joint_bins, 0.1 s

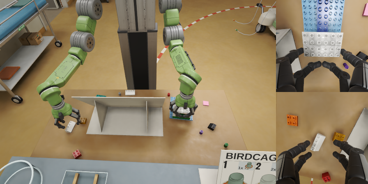R joints 17 21 14 49 149 101 22, 544 -341 55, 0 0 -100, -34 94 0, 62, tips 19 -39 146, 18 39 147, -18 39 147, -18 -38 147. L joints 10 -4 33 60 144 110 38, 481 267 64, -1 0 -100, 11 99 0, 94, tips 18 55 146, 18 -55 146, -18 -8 139, -18 8 139. Torso joints 805. Base. Camera 1011 117 802, -68 -10 -73, -7 100 -7

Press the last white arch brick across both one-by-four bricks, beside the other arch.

128 128 128 128 128 128 128 126 128 128 128 128 128 128 128 128 128 128 128 128 128 128 128 128 128 128 128 212 128 131 128 128 124 128 128 119 130 128 137 130 128 128 128 128
